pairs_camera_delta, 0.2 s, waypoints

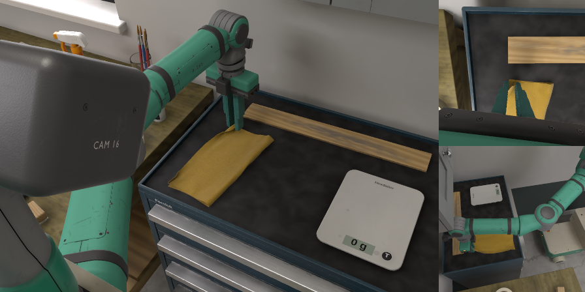R 41 -61 1161, 8 72 69, 78 38 -49, 16. Camera 1744, -8 -72 -69

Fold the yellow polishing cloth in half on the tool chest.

position x=+0 y=+0 z=-1 rotation rx=+0.1 ry=+0.1 rz=+0.1
